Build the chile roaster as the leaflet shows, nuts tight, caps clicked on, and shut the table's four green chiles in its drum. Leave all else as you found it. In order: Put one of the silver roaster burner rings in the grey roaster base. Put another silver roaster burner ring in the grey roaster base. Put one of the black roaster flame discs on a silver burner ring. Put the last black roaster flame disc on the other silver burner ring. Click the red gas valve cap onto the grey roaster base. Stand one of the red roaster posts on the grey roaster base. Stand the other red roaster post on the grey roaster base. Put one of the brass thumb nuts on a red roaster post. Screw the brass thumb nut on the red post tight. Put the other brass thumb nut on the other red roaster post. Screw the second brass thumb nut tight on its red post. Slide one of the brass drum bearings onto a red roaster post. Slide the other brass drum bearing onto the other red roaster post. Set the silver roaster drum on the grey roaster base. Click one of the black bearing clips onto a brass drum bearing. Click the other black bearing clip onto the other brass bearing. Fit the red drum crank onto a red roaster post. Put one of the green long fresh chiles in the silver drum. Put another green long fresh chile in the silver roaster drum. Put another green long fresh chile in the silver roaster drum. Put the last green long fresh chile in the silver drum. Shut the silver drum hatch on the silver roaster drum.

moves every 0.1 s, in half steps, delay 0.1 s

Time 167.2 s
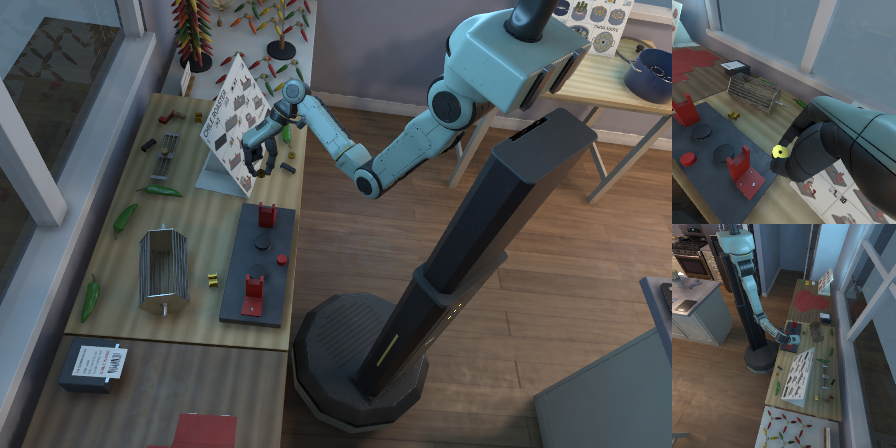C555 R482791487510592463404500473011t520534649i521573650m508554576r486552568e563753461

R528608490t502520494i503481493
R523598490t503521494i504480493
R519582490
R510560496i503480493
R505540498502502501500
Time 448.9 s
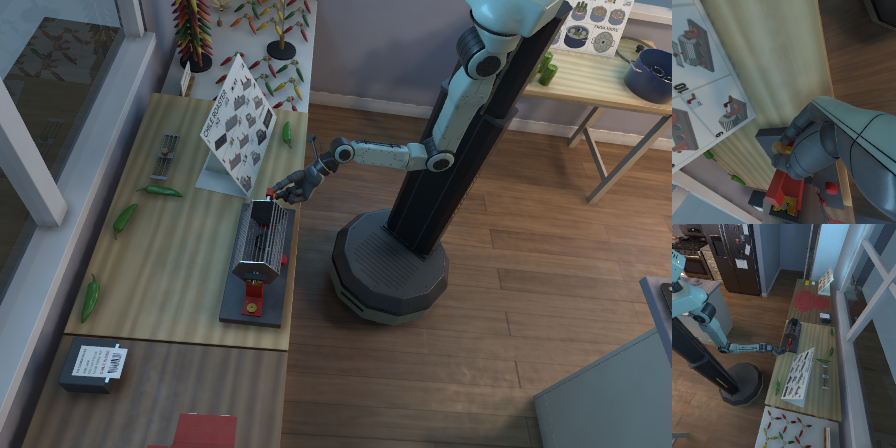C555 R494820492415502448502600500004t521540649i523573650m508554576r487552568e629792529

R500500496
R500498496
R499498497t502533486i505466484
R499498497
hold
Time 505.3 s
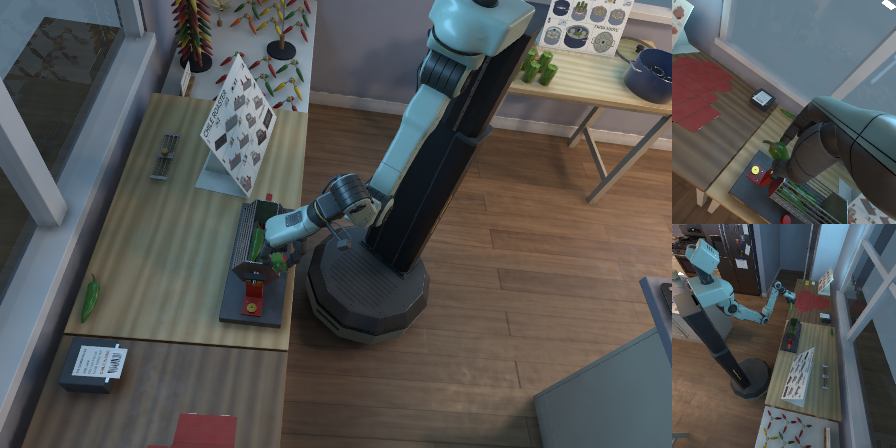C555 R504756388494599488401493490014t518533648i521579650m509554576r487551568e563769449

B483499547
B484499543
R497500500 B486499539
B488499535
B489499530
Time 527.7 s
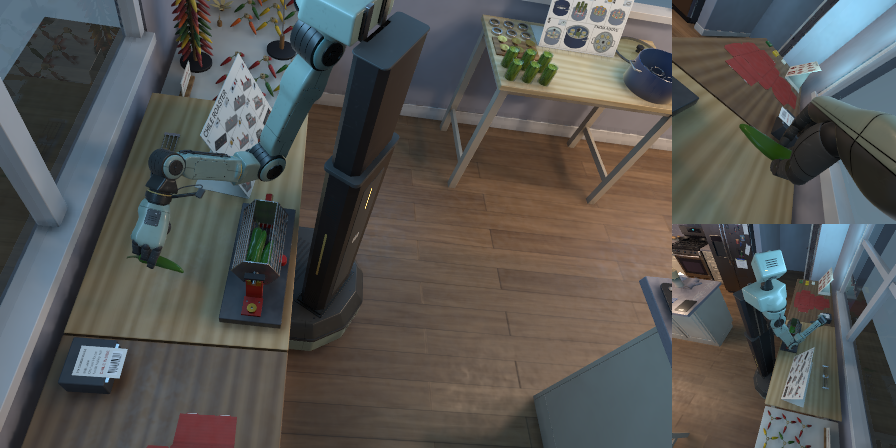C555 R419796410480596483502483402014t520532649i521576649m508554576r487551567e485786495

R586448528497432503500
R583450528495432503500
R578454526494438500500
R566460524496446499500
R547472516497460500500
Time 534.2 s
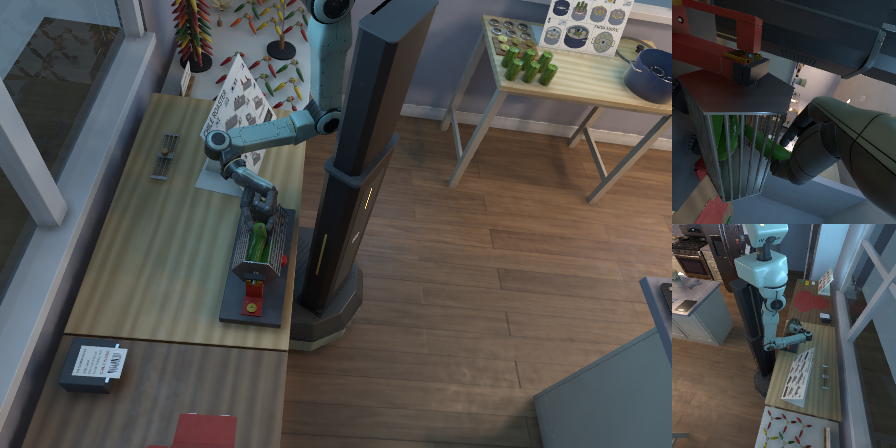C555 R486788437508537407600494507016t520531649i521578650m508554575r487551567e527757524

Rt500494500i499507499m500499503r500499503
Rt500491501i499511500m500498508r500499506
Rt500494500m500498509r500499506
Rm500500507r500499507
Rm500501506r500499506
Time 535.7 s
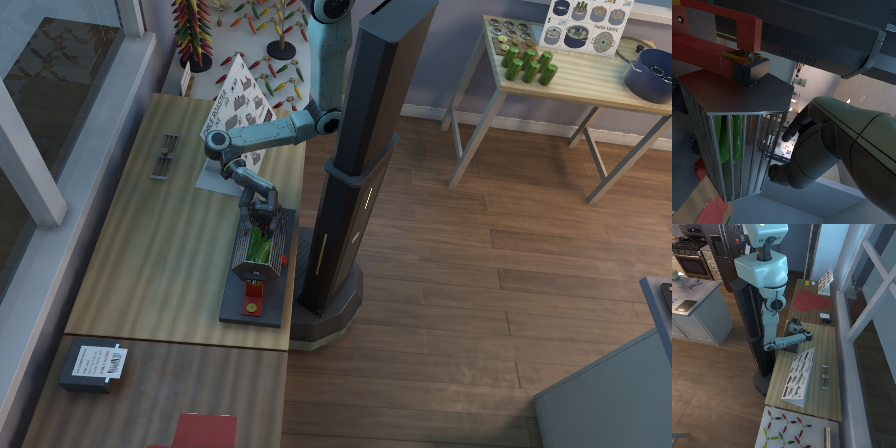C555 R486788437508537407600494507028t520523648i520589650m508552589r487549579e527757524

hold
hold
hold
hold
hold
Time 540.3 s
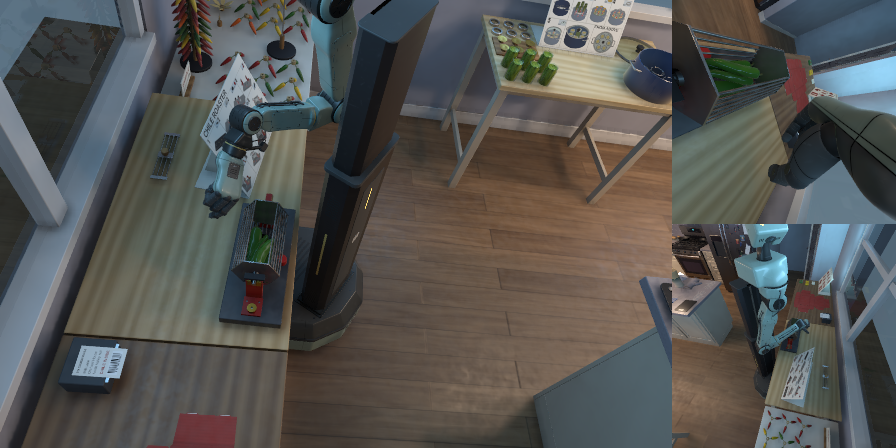C555 R449785451445583495517505402028t520523648i520589650m508552589r487549579e536754535

R456512552502568491500
R457512555502570491500
R457512558502570491500
R457510558502568494500
R457510561502568494500
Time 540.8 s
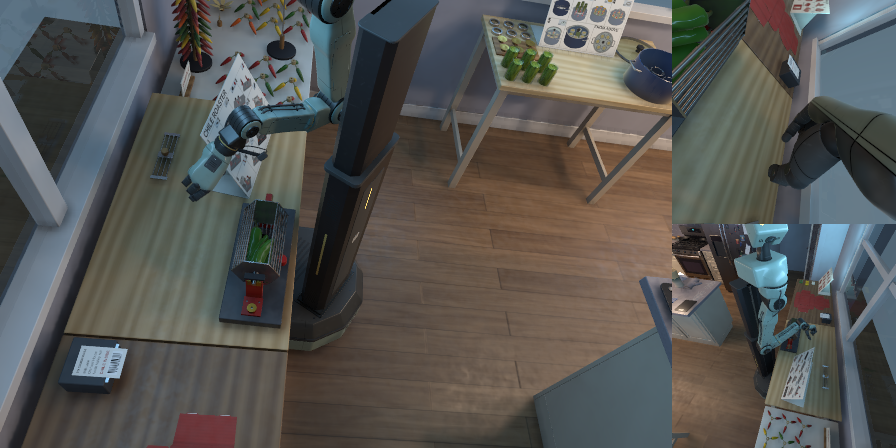C555 R438788467461588527455507411028t520523648i520589650m508552589r487549579e534755534

R459510562500570494500
R457508563500570494500
R454508564500568494500
R452508564497568495500
R450508565497570495500
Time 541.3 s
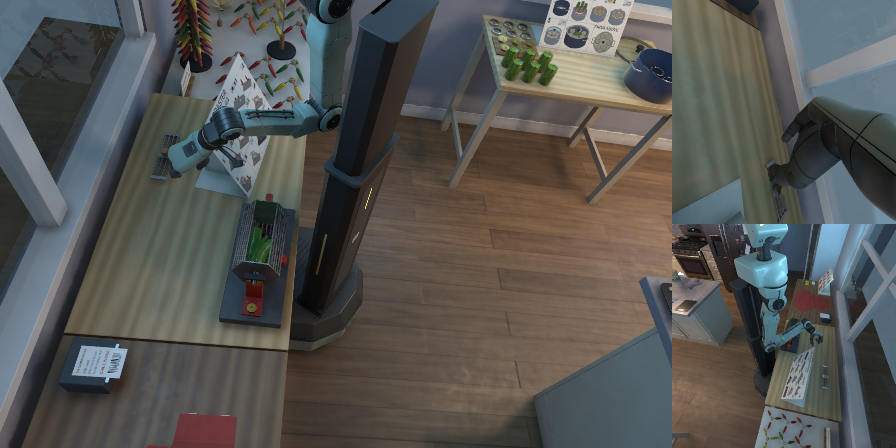C555 R427790485490591541411510456028t520523648i520589650m508552589r487549579e527757527

R450506565498570496500
R450506563497568497500
R450508563497568497500
R452510564497570497500
R451510561496568499500
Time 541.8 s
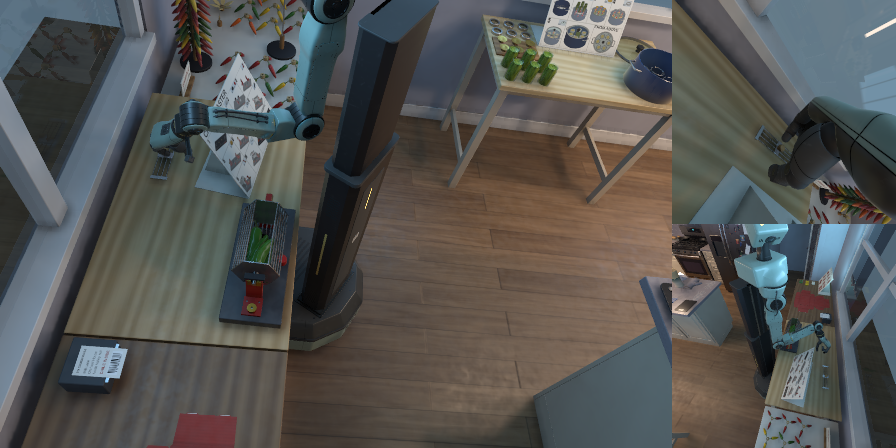C555 R415792502519593533403513519028t520523648i520589650m508552589r487549579e512758516

R454510561494568500500
R457514561496568502500
R460516557496568505500
R464520556496568505500
R468522554496568505500
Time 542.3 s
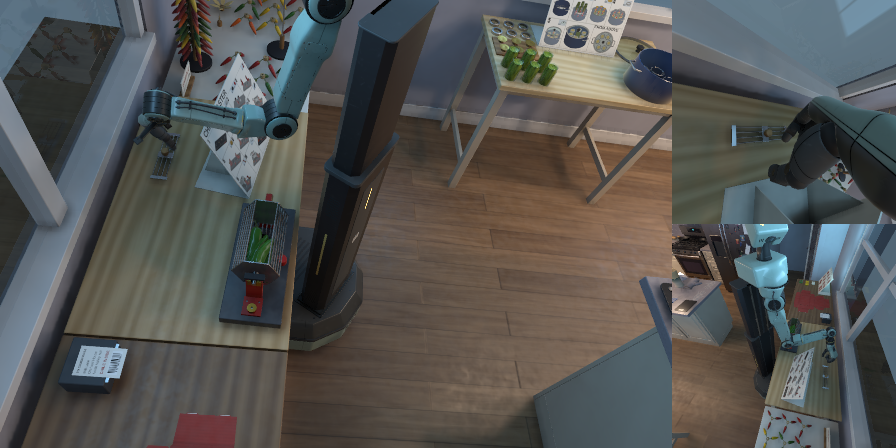C555 R404796517531595510434514574028t520523648i520589650m508552589r487549579e492756512

R470526551498568506500
R476530548499568507500
R481534544499568510500
R485536540501566511500
R489540538504566511500
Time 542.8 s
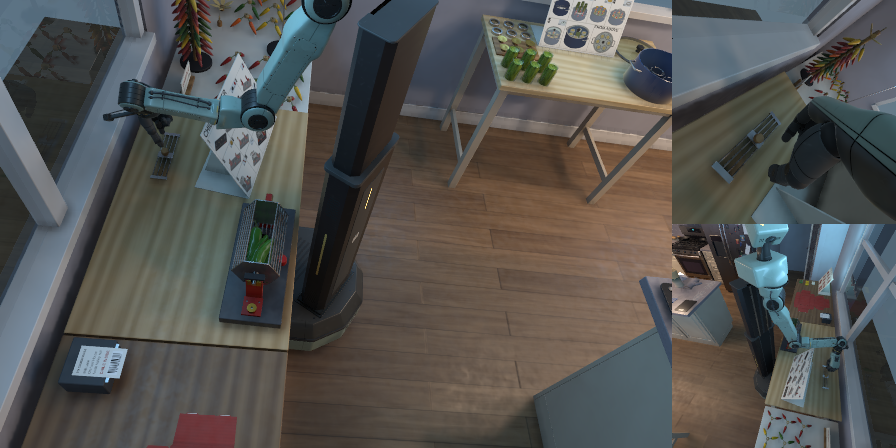C555 R397805529523597488492514599028t520523648i520589650m508552589r487549579e477751514

R493542533507566511500
R495544527511566512500
R498546522515564513500
R498540514519556511500
R501532508521544510500
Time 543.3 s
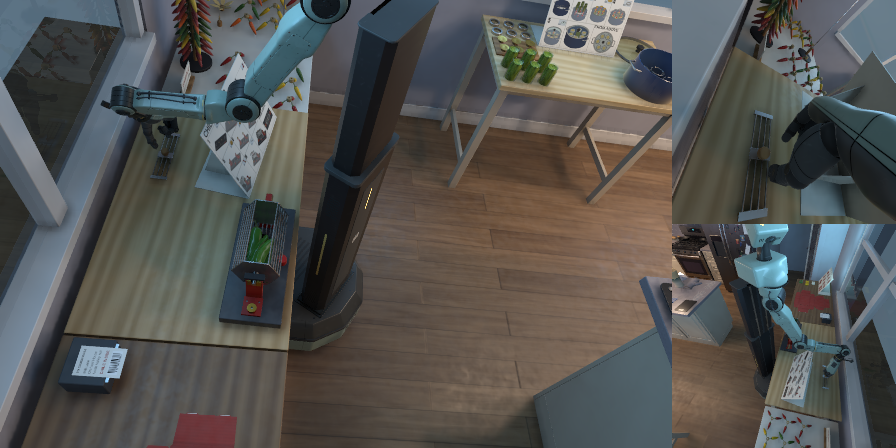C555 R394817537505599489550507586028t520523648i520589650m508552589r487549579e466746516

R500522503516530506500
R500512500512518502500
hold
R500500500502502501500
hold
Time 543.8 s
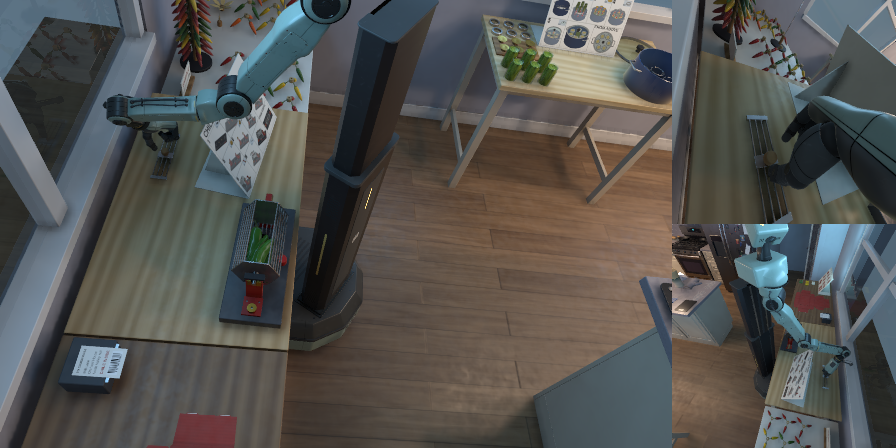C555 R394821538500600500566500575028t520523648i520589650m508552589r487549579e460743515

hold
hold
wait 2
R502516501
R503530503t500505500i500495500m500500499r500500499
R502536501t500501500i500499500m500501500r500499500
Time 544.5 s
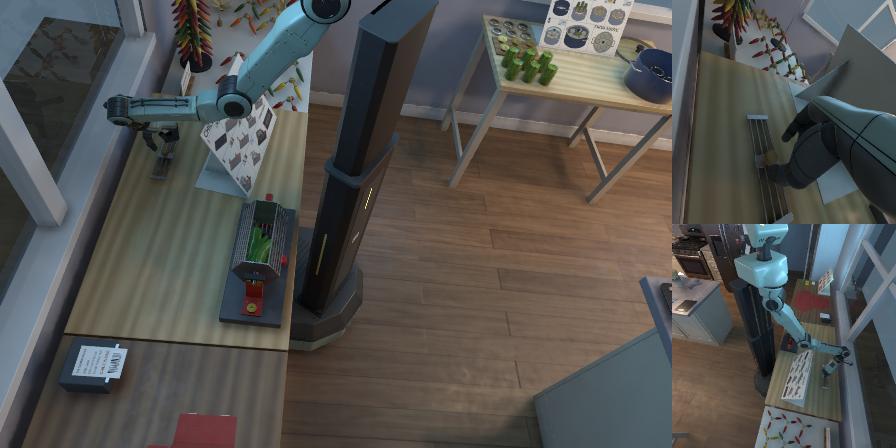C555 R394822538500600500566500575028t520523648i520589650m508552589r487549579e460743515

R500534500t500503500i500497500
R501530498t499500500i499500500m500500501r500500501
R500524500500500500500
R502514501t500499500
hold
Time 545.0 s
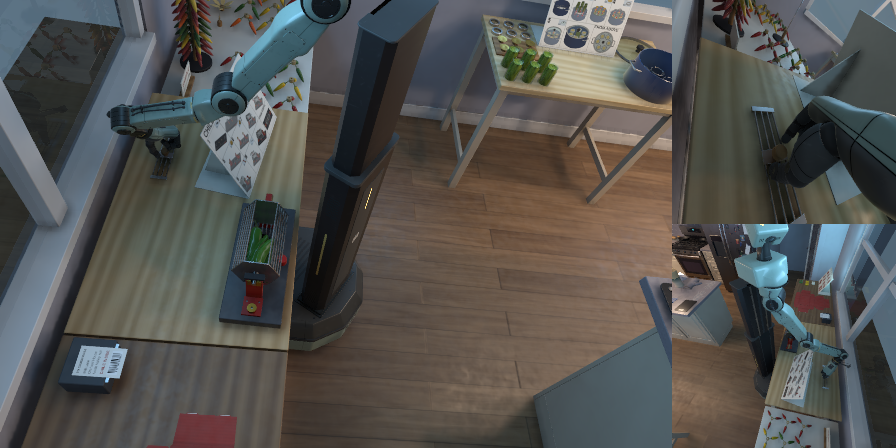C555 R394832538500600500566500575025t519526648i519587650m508552590r487548580e456740515

hold
Rt500501500i500498500
Rt500504500i501495500
hold
Rt500504500i501495500
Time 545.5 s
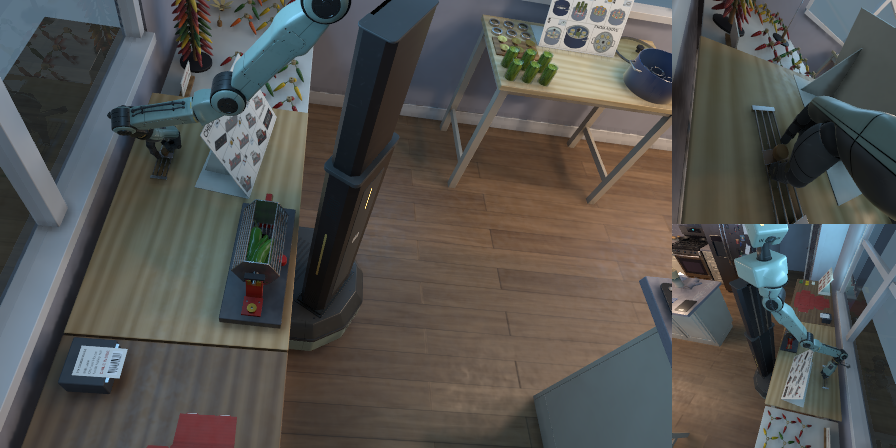C555 R395832538500600500566500575021t520528648i520584650m508552590r487548580e456740515

Rt500503500i500495500
Rt500503500i500495500
Rt500503500i500495500
Rt500504500i501495500
Rt500504500i501495500
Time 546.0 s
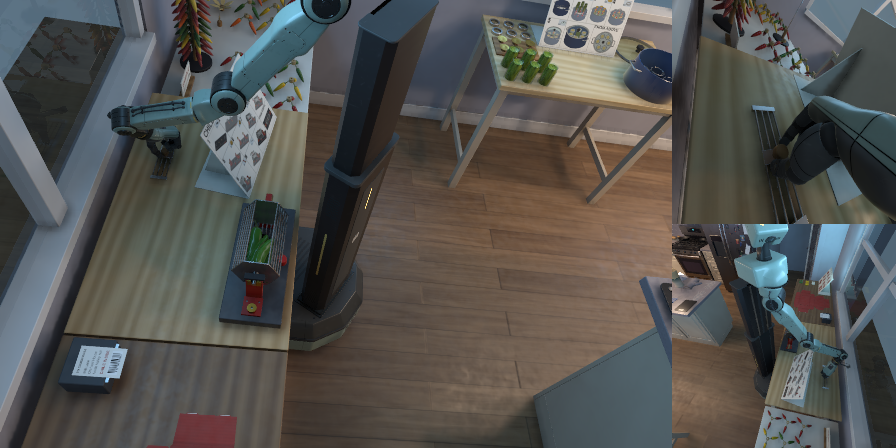C555 R395832538500600500566500575013t520532648i521577650m508552590r487548580e456740515

Rt500504500i500499500
Rt500504499i501494498m500500499r500500499
Rt501514496i502484495m500500497r500500497
Rt502524492i504474490m500499496r500500496
Rt502526491i504473489m500500496
R500496500t502527491i505473489m500500496r500500497
R500478500m500500496r500500497
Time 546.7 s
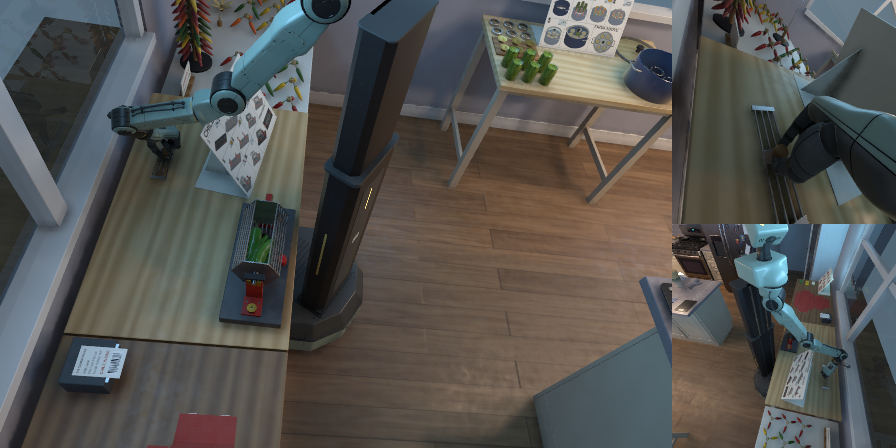C555 R395832538500600500566500575008t520535648i521574650m508552586r487549576e456740515

R500456500498498499500m500500496r500500497
R498444496496488499500t504527491m500500496r500500497
R498440493491476498500m500500496r500501497
R499438489488466498500
R499438476490456499500t506527491m500501497r500501497
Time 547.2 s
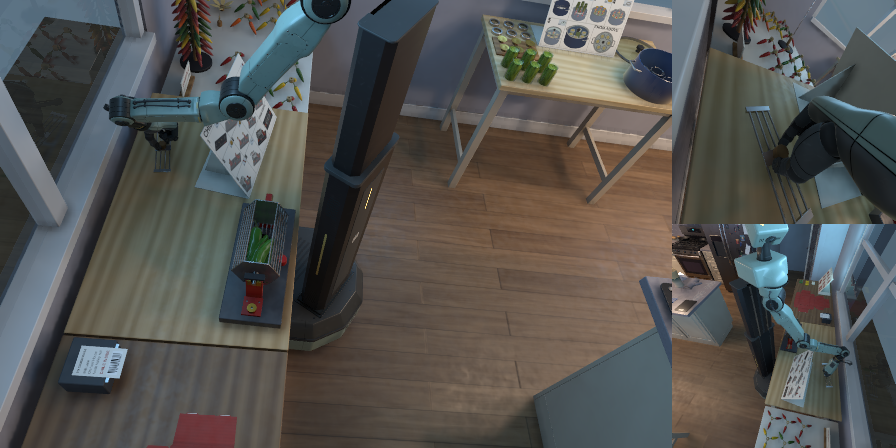C555 R394821537501600496559502581008t518536648i522573650m508552579r487549571e463745515

R500440463493446502500
R504444449495438503500
R510448438493434505500m500501499r500502499
R524450428493434505500
R538448420495432503500
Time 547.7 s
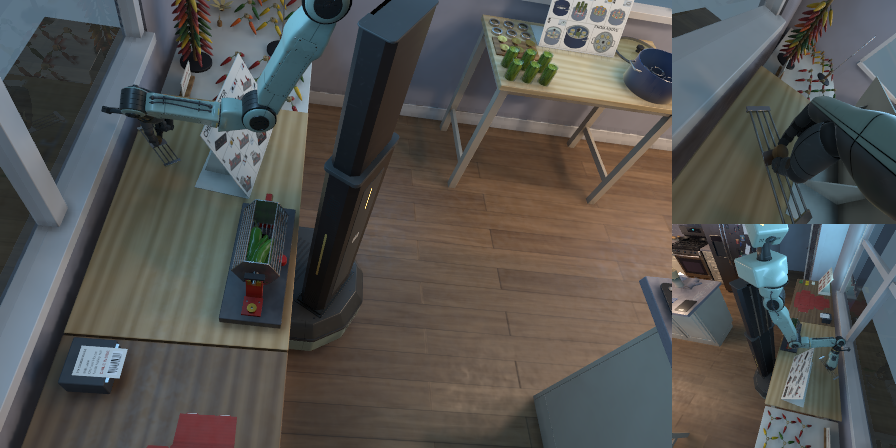C555 R395805526503599490511510599009t519536648i522573650m508554576r487550568e479752513

R552446413493432502500
R562444408493434499500
R570448407494438498500
R576452407494438498500
R580456408496438499500
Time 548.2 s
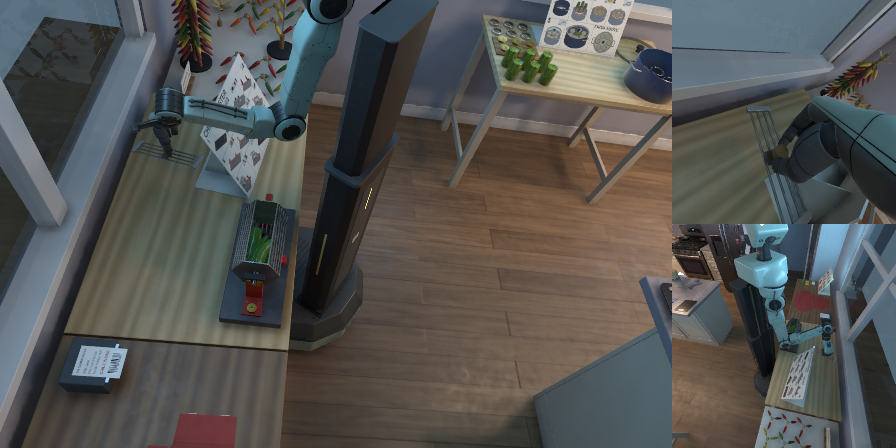C555 R410790502508599488451514586009t519536648i522573650m508554576r487552568e500757512

R584458409496438499500t506527491i503474490
R587464409498438499500
R590470408500436500500
R591478410499436502500
R593482414499440502500
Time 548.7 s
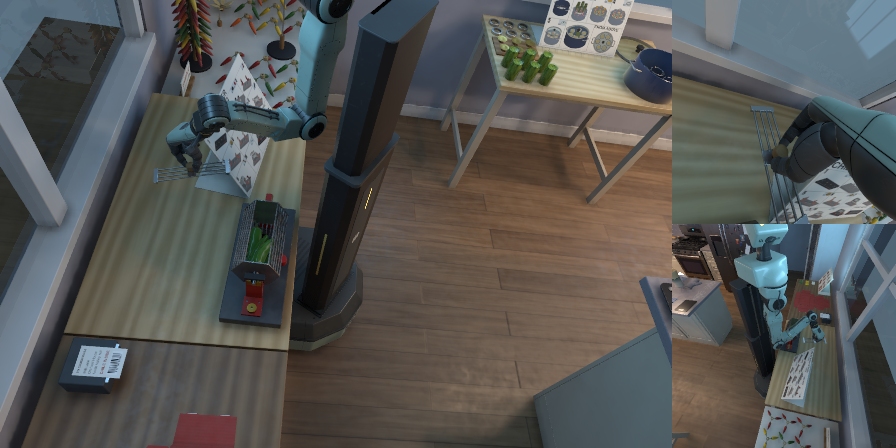C555 R433779477513599495411513544009t520535648i521573650m508554576r487552568e514758518

R592486418499442502500
R591490422497444503500
R590492427496448502500
R592494428496450502500
R593496429496450505500
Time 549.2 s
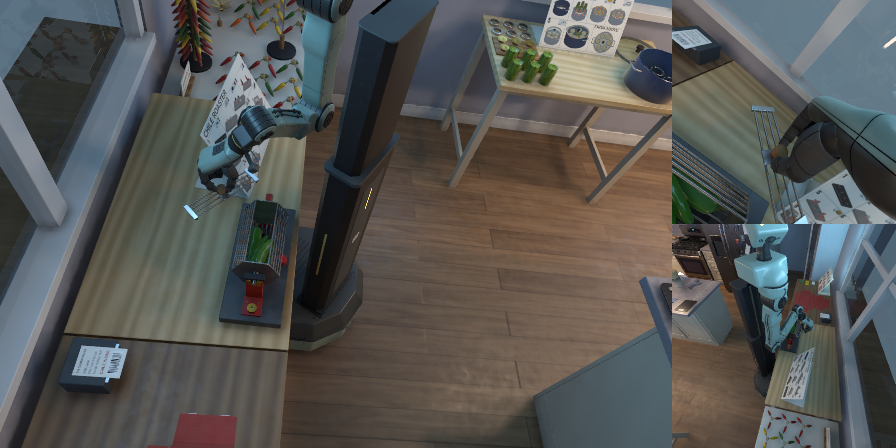C555 R458775456509600502401509492009t521535648i521573650m508554576r487552568e519758527

R596500429496444505500
R596506432496440505500
R579514446493444505500
R556520461495450503500
R531520479496462502500
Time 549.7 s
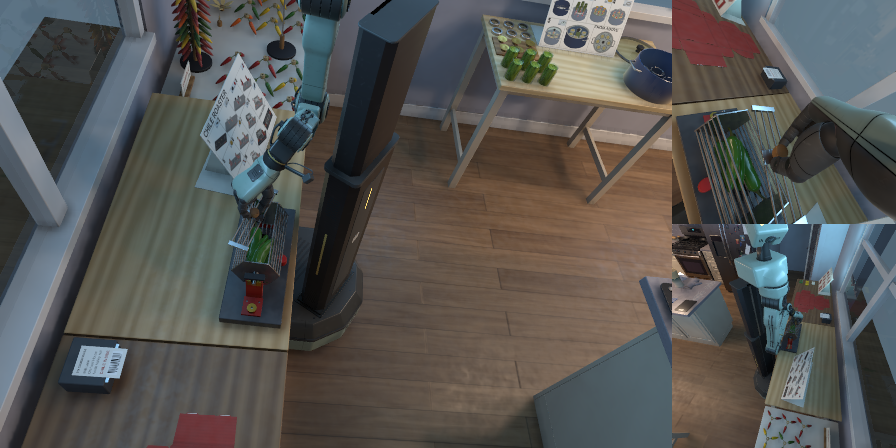C555 R482775438500600503418501443009t521535648i521573650m508554576r487552568e517757533

R513514490494476500500
R505508497496488499500
R501504498
hold
hold
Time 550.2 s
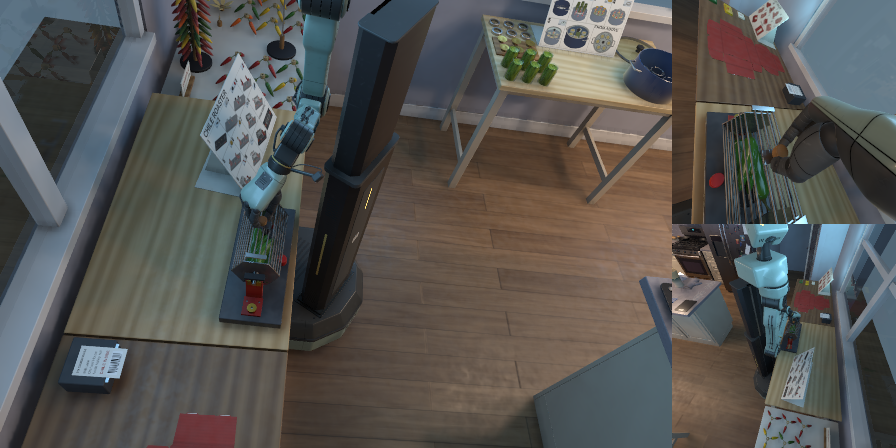C555 R486778435498600500431499428009t521535648i521573650m508554576r487552568e517756538

hold
R500500500
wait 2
R501508498
R501516498500498500500
R500514500
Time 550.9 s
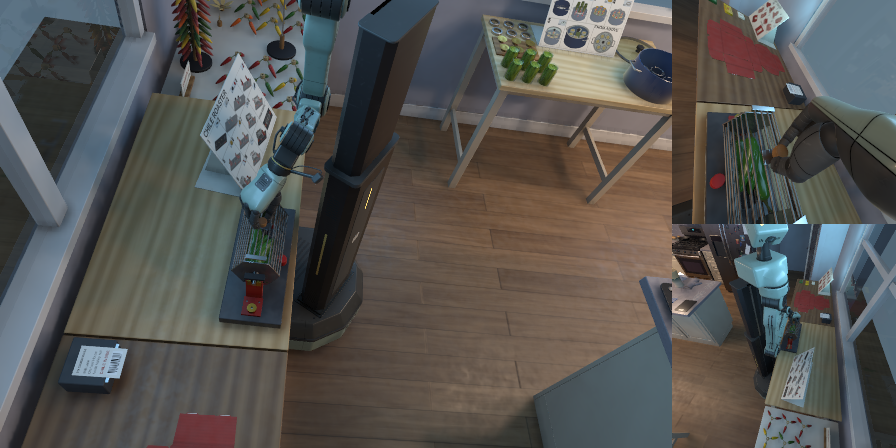C555 R487780435498600500431499428010t521535648i521573650m508554576r487552568e517756538

R500508500
R500508500
R500508500
R500510500
R500510500t503527491
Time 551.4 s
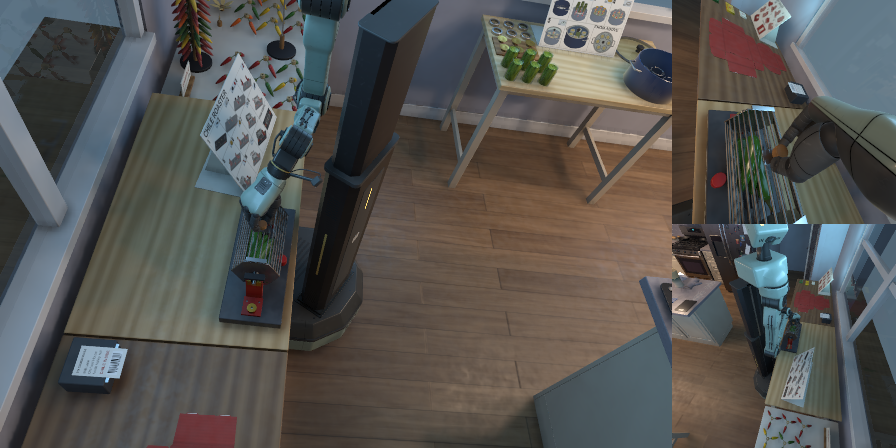C555 R487783435498600500432499427010t521535648i521573650m508554576r487552568e518756540

R500506500
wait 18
Rt502527490
hold
hold
hold
R500508500
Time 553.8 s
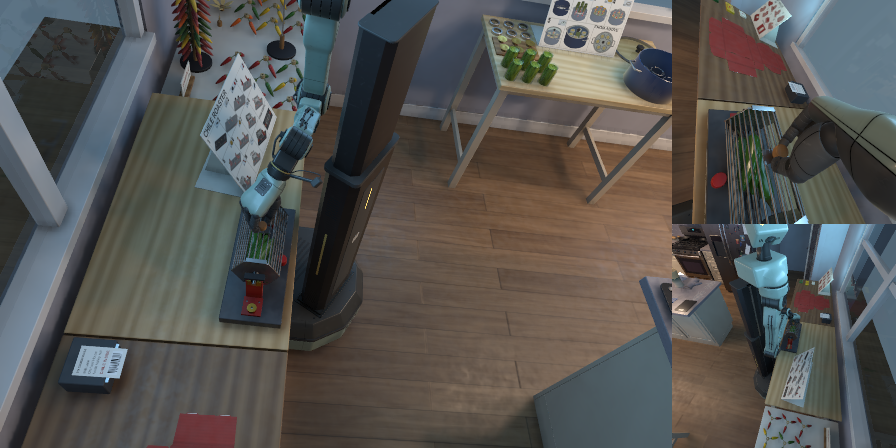C555 R487784435498600500432499427009t520536648i521574650m508554576r487552568e518756540

R500514500
R500518500
R500524500
Rt502526491i505473489
hold
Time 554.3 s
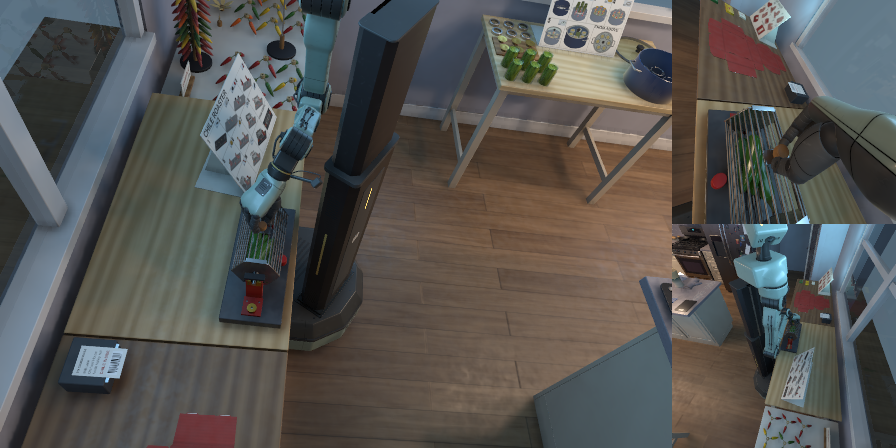C555 R487785435498600499431498427009t520536648i521573650m508554576r487552568e518755541

hold
hold
R500512500
R500504500
R500498500
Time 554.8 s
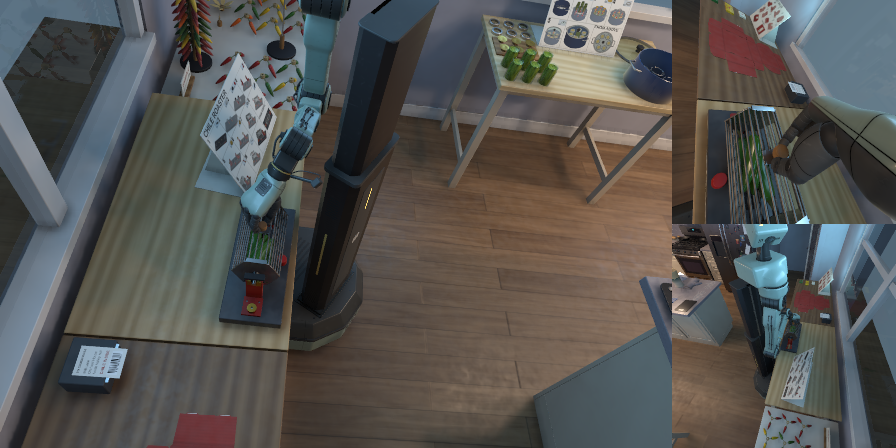C555 R487784435498600499431498427010t520535648i521573650m508554576r487552568e518756540

R500492500
R502490501
hold
hold
R500492500
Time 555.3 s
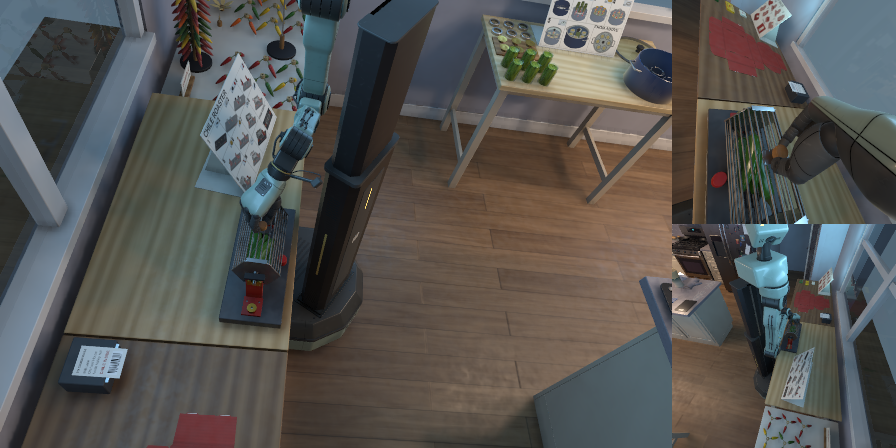C555 R487784435498600500431499427010t520535648i521573650m508554576r487552568e518756540

Rt501521494i503480493
R500496500t500507498i501493498
Rt500499500i500501500
R502498501
R502500501
Rt500499500i500500499
Rt500497500i500502500
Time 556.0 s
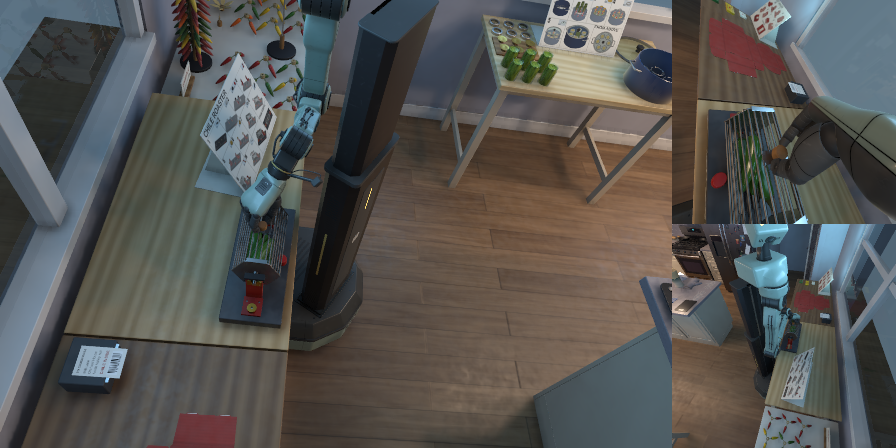C555 R487784435498600500432499427013t520533648i521575650m508554576r487552568e518756540

Rt500493500i499508500m500499503r500499503
Rt500493500i499511500m500497505r500499506
Rt500496500i499508500m500499509r500499506
Rt500499500i499503500m500499508r500499506
Rt500501500m499501507r500498505
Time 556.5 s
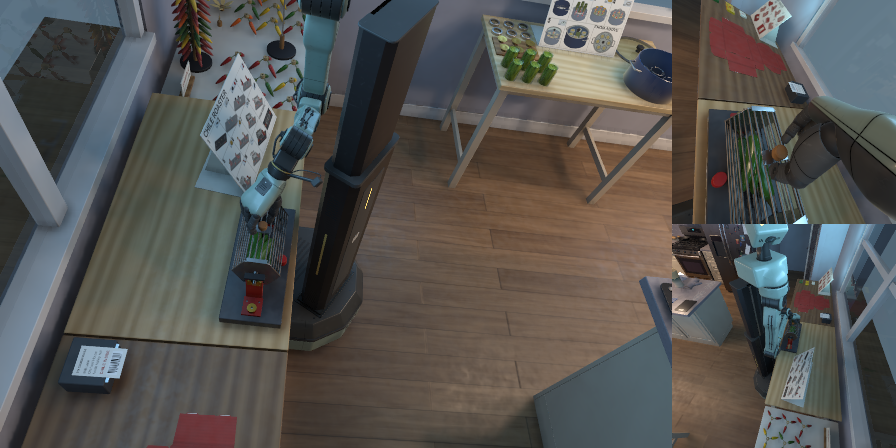C555 R487784435498600500432499427024t520526648i520586650m508552583r487550574e518756540

Rm499500503r500498505
Rm500500503
Rm500500502
Rm500501502
hold
R500494500t500497500i500503500
R500476500t500493500i500506500
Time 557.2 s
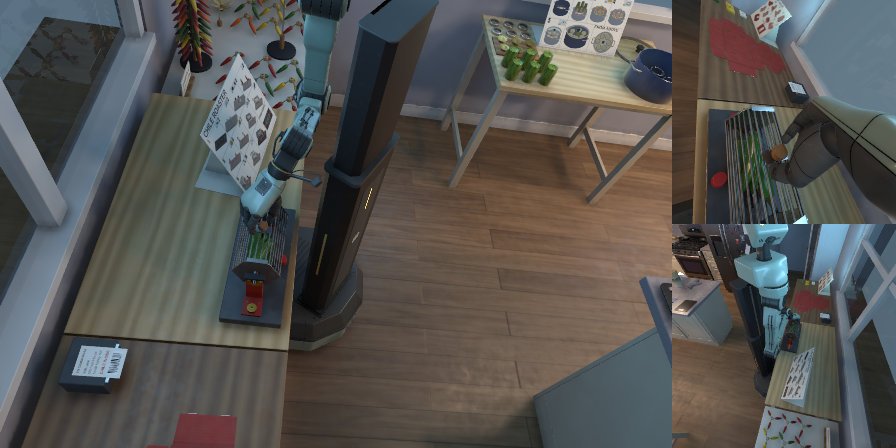C555 R487784435498600500432499427024t520527648i519586650m508552589r487548580e518756540

R492460504t500490500i500509500
R466462513
R439466522
R426468529
R423468529
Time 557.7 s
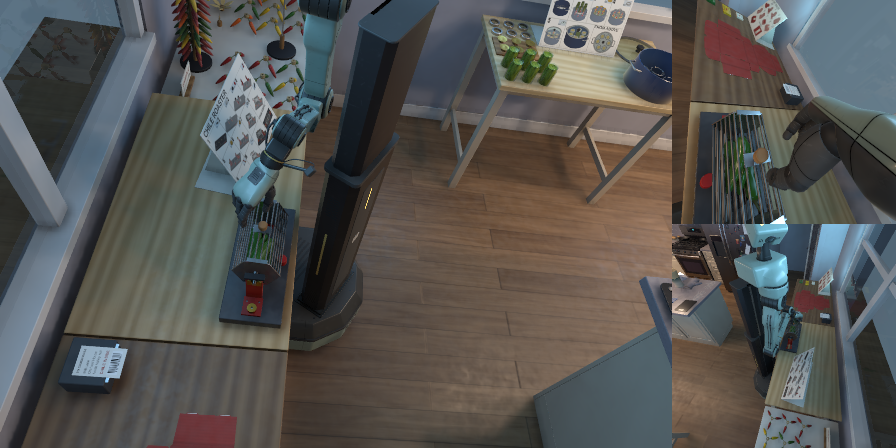C555 R480775438499600500432499427038t520517648i519595650m508553590r487548580e520756537

R426468529
R433470527
R446476520
R466486513
R484492507
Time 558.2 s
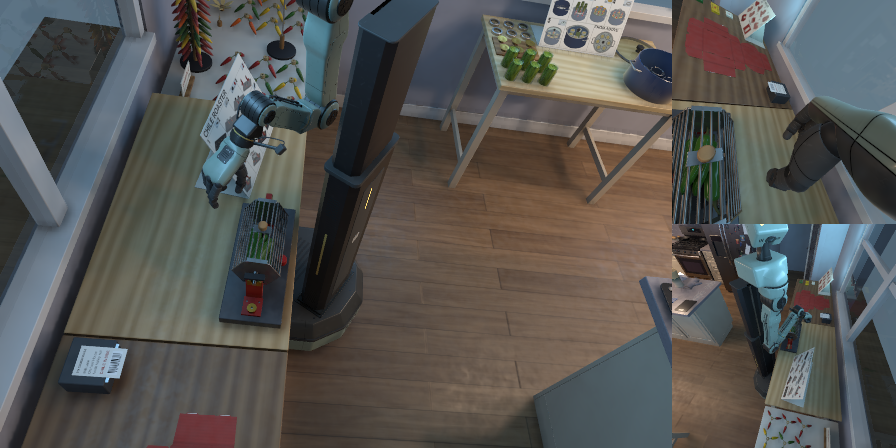C555 R461767445499600499432499427039t520516648i519596650m508553590r487548580e522757528

R496498502
hold
hold
hold
hold
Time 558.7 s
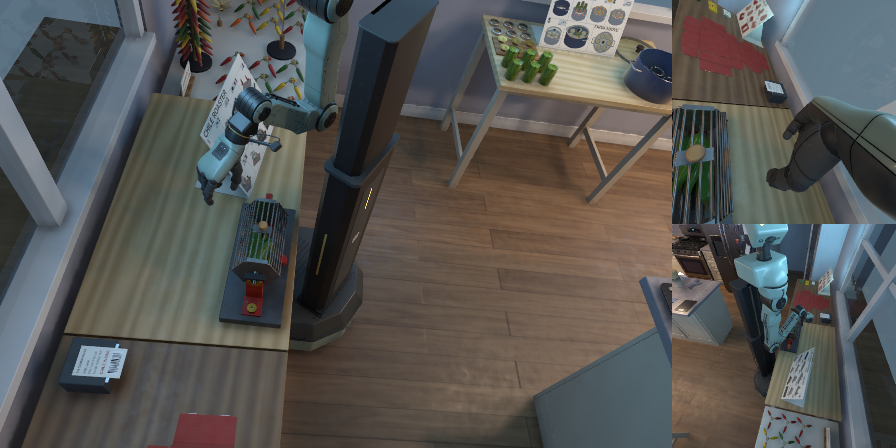C555 R459766446498600500432499427039t520516648i519596650m508553590r487548580e522758527

hold
hold
hold
hold
hold
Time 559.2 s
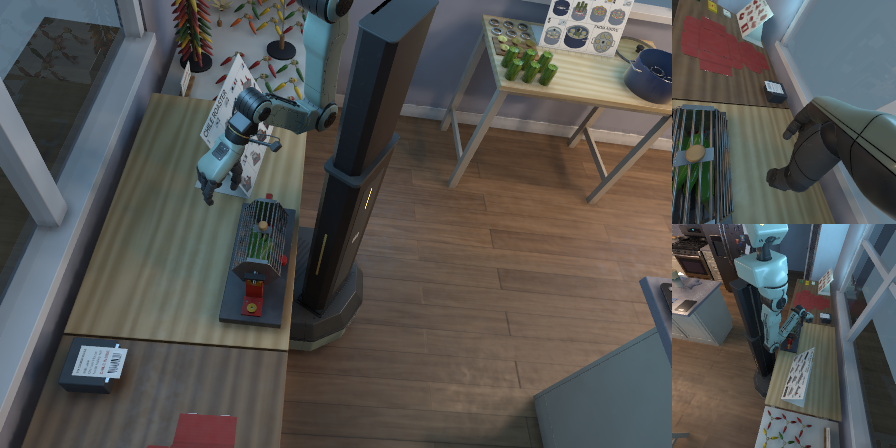C555 R459766446498600500432499427039t520516648i519596650m508553590r487548580e522758527

hold
hold
hold
hold
hold
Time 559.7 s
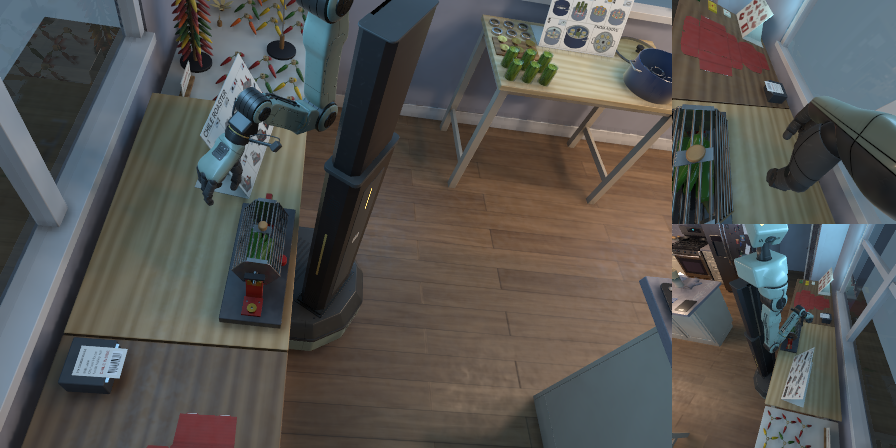C555 R459766446498600500432499427039t520516648i519596650m508553590r487548580e522758527

done
